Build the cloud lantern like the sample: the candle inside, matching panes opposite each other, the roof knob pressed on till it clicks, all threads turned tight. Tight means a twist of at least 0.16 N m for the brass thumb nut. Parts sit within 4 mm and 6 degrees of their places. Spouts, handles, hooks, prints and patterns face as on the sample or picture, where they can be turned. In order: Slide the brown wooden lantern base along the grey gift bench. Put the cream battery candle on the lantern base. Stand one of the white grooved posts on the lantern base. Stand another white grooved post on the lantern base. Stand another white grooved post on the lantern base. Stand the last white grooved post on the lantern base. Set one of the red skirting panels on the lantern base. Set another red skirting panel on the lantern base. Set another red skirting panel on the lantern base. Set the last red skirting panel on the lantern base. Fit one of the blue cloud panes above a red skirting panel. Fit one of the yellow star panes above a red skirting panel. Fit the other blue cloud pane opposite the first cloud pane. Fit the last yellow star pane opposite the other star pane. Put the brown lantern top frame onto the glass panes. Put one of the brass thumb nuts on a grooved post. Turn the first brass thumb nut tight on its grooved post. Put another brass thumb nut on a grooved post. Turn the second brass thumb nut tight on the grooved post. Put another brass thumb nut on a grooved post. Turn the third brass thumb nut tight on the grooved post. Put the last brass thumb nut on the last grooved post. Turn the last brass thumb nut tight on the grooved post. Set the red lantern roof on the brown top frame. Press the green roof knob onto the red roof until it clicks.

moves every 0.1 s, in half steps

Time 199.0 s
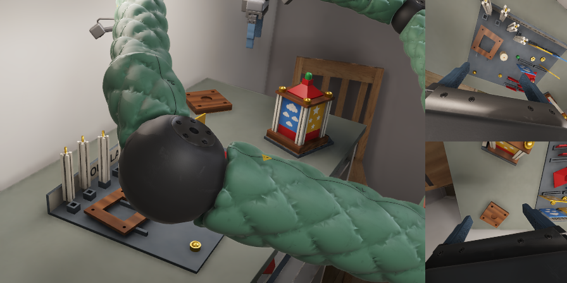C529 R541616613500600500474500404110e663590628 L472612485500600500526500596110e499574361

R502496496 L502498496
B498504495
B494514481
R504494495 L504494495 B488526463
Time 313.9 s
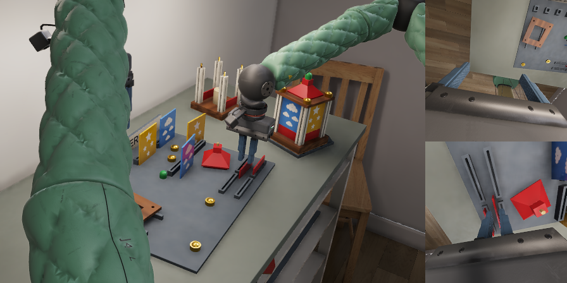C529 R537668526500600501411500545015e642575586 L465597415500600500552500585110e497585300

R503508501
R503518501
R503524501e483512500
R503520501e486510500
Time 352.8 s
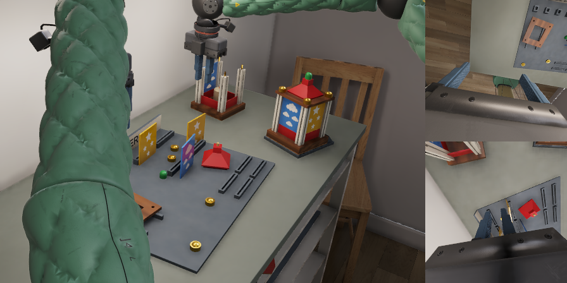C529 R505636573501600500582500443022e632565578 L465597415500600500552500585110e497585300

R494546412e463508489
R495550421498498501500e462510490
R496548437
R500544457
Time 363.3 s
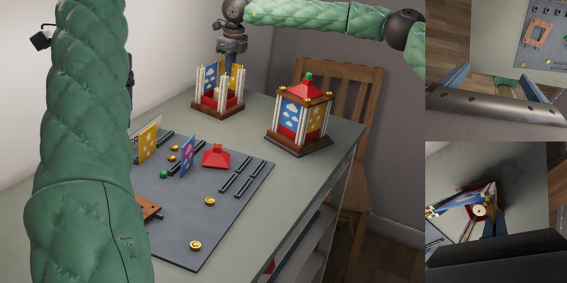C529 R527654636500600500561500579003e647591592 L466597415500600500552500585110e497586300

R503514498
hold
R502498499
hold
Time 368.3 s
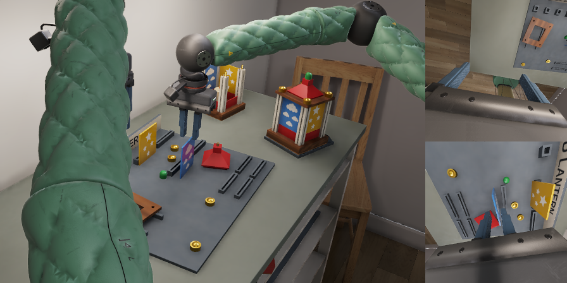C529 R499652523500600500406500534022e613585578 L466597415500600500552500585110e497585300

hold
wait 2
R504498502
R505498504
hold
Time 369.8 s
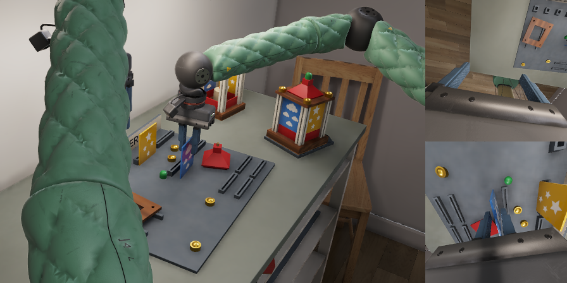C529 R499663523500600500406500535022e612590579 L465597415500600500552500585110e497585300

R503520501
hold
R503500501
R503498501500500500478
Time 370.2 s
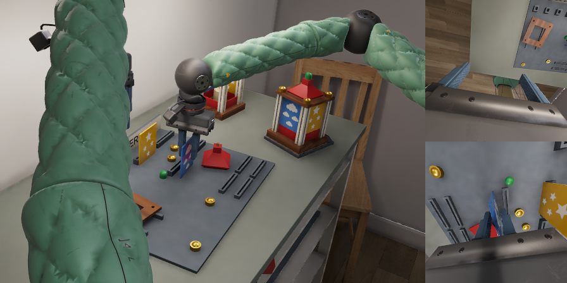C529 R499666523500600500406500535022e612591579 L465597415500600500552500585110e497585300

R503498501
hold
hold
hold
hold
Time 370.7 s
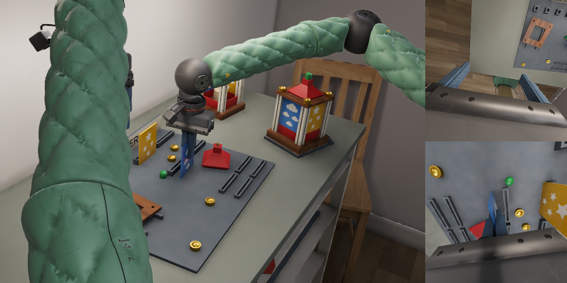C529 R499667523500600500406500534003e612591579 L465597415500600500552500585110e497585300

R503486501
R504474502
R506454508
R508436519502504499500
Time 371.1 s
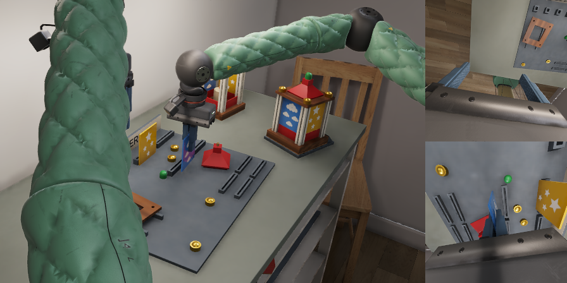C529 R499660525500600500406500535003e613589579 L465597415500600500552500585110e497585300

R513422537502506499500e514472500
R520416554502506499500e524470503
R524424568503508501500e533478509
R527436579503508501500e534486511
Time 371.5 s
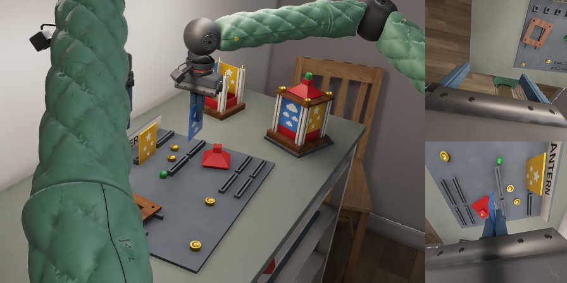C529 R503643537500600502408500540003e621582581 L466597414500600500552500585110e497585300

R531442588502508499500
R532448590502508499500
R531450592503508498500
R532456594503508498500e528496510
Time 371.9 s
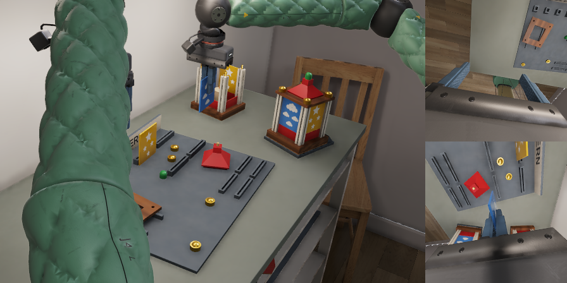C529 R509633557502600503411500545003e631580584 L465597415500600500552500585110e497585300

R532460594503508498500e527496508
R534462593502508499500e524500508
R533464599503508501500e524502508
R533468599504508499500
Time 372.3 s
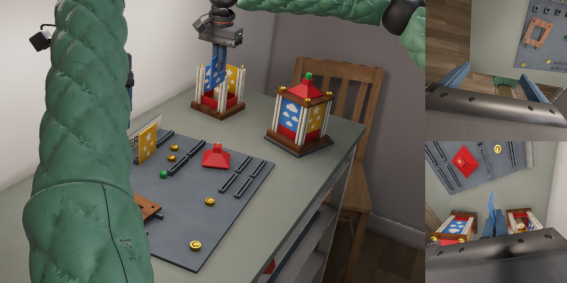C529 R516625578502600504414500551003e640578587 L465597415500600500552500585110e497586300

R533470599503508498500
R533474596502508499500
R534478600502508499500e512504504
R537484601503508498500
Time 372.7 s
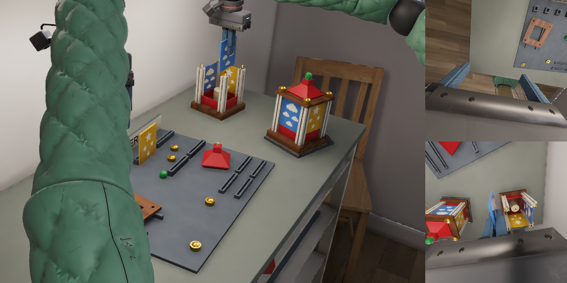C529 R523621600504600505417501556003e647579588 L465597415500600500552500585110e497585300

R535492597503508498500
R531506588503508501500
R523520566503506501500
R518528548502506499500
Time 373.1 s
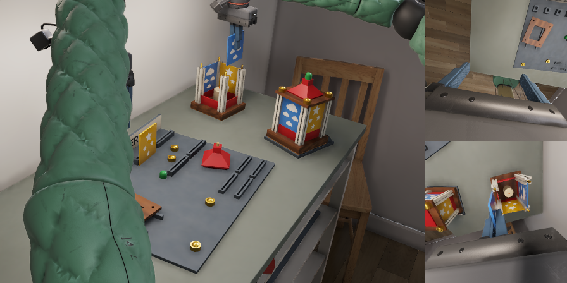C529 R529623617505600506420500560003e650582590 L466597415500600500552500585110e497585300

R508526523
R503520505
R501510497
hold
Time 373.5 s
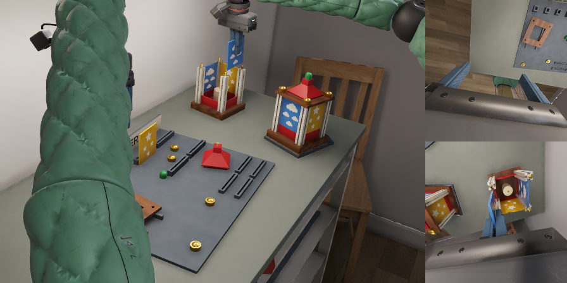C529 R529628619505600507421500561003e651584591 L466597415500600500552500585110e497585300

R503496498
hold
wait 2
R501496497
R499496496
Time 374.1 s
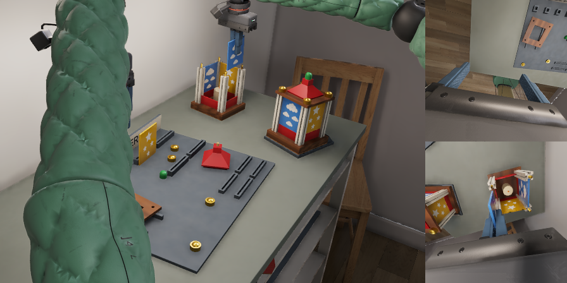C529 R529628619505600506421500561003e651584591 L466597415500600500552500585110e497585300

hold
hold
hold
R503500498
R503504498e483502497
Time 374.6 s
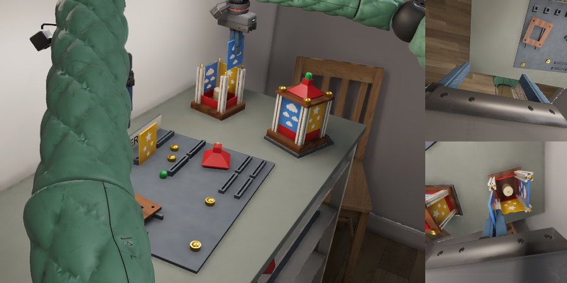C529 R529628619505600506421500561003e651584591 L466597415500600500552500585110e497585300

R502508499e481502496
R502506499
R502508499
R503508501
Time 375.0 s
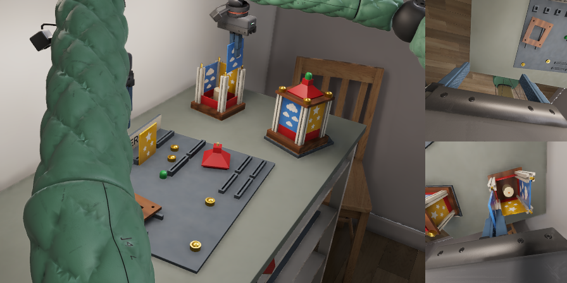C529 R529630619505600506421500561003e651584591 L466597415500600500552500585110e497585300

R503508501
R502506499
R501504497
R501502494
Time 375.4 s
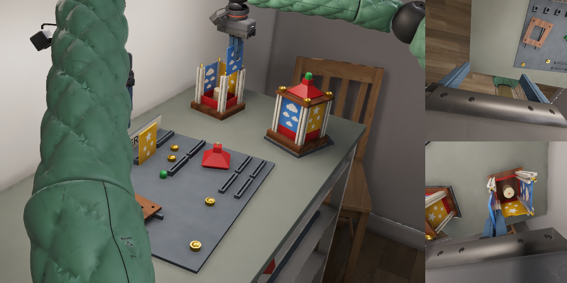C529 R529632619505600506421500561003e651585591 L466597415500600500552500585110e497585300

R501502494
R501504497498500501500
R503506501497500502500
R504506502496500505500
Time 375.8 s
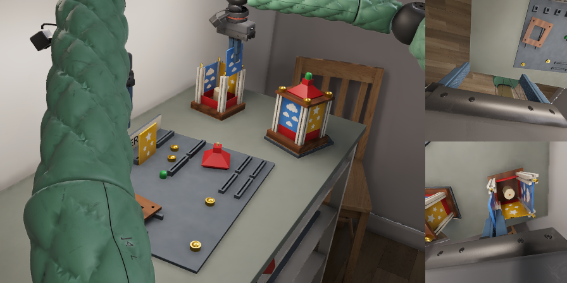C529 R529634619505600506421500561003e651586592 L466597415500600500552500585110e497585300

R506506501494500506500
R506506501492500506500
R504506502493500504500
R503504501495500503500
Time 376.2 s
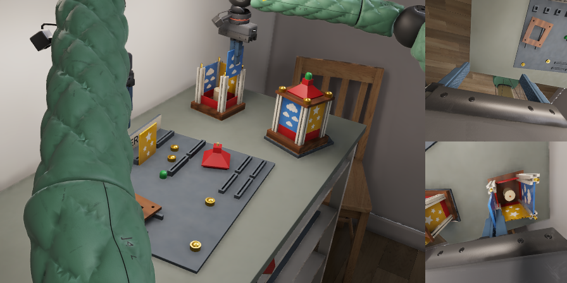C529 R529636619501600501421500561003e654588593 L466597415500600500552500585110e497585300

hold
hold
R503498498
R503504498
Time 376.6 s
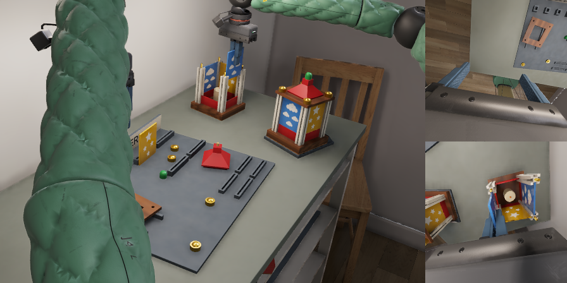C529 R529637619500600500421500561003e654589593 L466597415500600500552500585110e497585300

R502514499
R502528499
R503542501
R503552501
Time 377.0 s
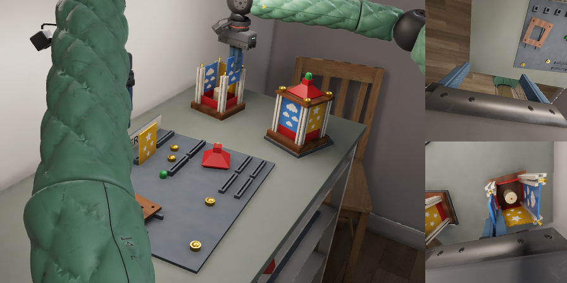C529 R529643619500600500421500561003e654592594 L466597415500600500552500585110e497585300

R503554498e484518501
R503544498e484518501
R502532499e481518501
R502522499
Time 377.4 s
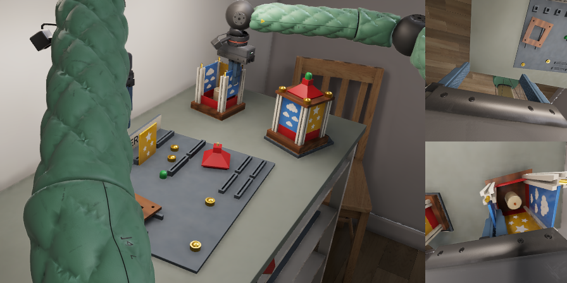C529 R529654620500600500421500561003e655595594 L466597415500600500552500585110e497585300

R502512499
R502506499
hold
hold
R502498499500500500512
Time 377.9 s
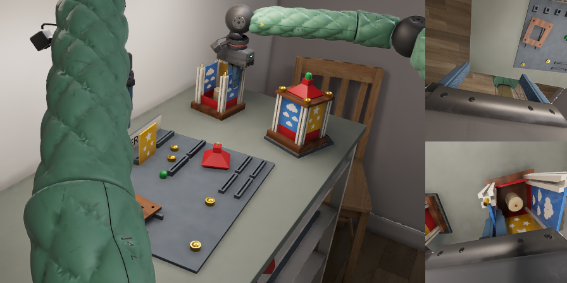C529 R529656620500600500421500561003e655596595 L466597415500600500552500585110e497585300

hold
hold
hold
hold
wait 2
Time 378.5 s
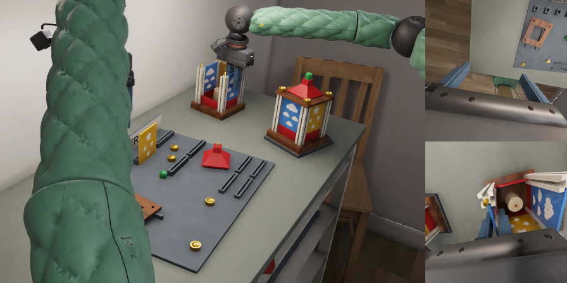C529 R529656620500600500421500561015e655596595 L466597415500600500552500585110e497585300

hold
R503486498
R503472498
R501450497
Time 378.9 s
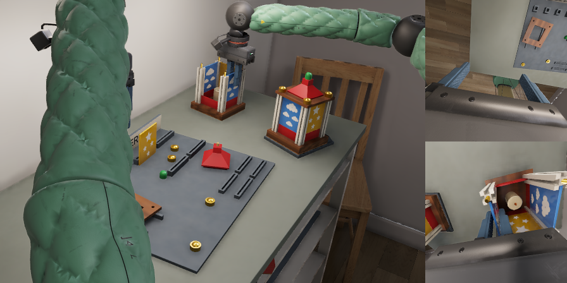C529 R530652620500600500421500561015e655595594 L466597415500600500552500585110e497585300

R499426496
R497406492500498500500e472466487
R493398486500496500507
R481400469502496499500
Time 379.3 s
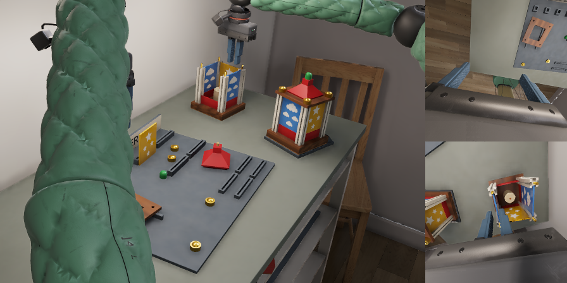C529 R528633617500600500420500560015e653588592 L466597415500600500552500585110e497586300

R470414453500496500500
R458430434500494500500
R451450424500494500500e434472477
R446472416500494500500e433478476
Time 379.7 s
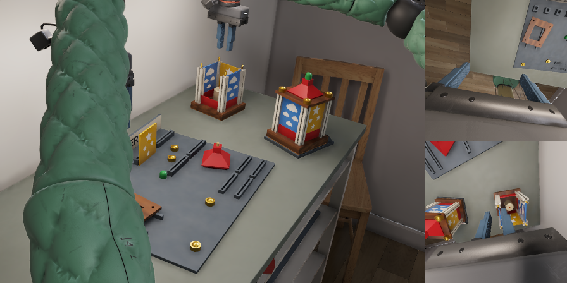C529 R518620603500600500417500556022e645581589 L465597415500600500552500585110e497585300

R443486408500494500500e428488476
R441502409500494500500e428496476
R442510411500496500500
R443518413500496500500
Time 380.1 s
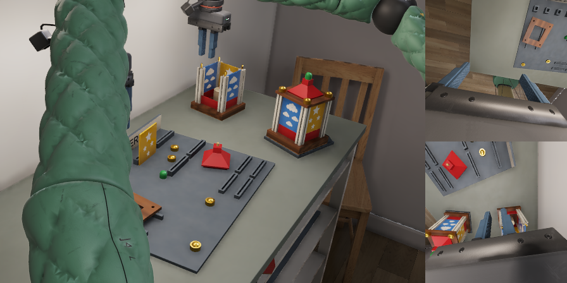C529 R505621583500600500415500553022e633578584 L465597415500600500552500585110e497585300

R441524409498494501500
R443528413498494501500
R446532413500494500500e425510468
R447538415500494500500e424512467
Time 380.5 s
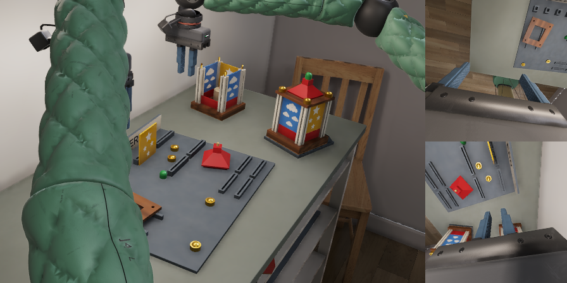C529 R492628564501600500413501549022e620579579 L465597415500600500552500585110e497585300

R447538418499494503500e424518467
R449542421499494503500e423520465
R449546421500494500500
R451550424500494500500
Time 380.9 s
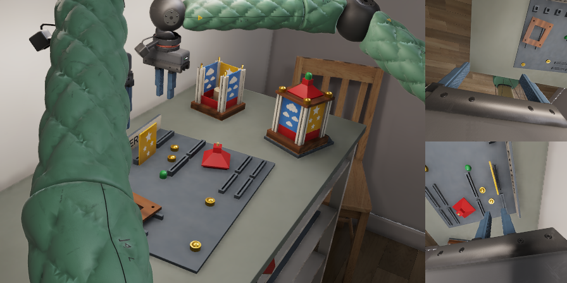C529 R480638546501600500411500545022e606581572 L465597414500600500552500585110e497585300

R456552431
R466552446498496501500
R478544464
R489536481501498502500
